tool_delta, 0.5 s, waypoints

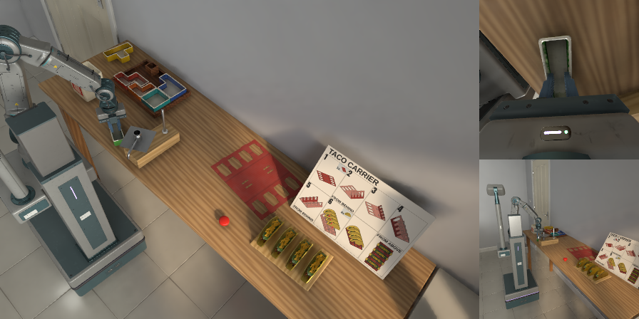R -444 1271 1096, -1 100 0, 92 1 39, 21. Base. Camera 1300, 6 80 60, 100 -7 0

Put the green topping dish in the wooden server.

R535518448499500480506 B500500500
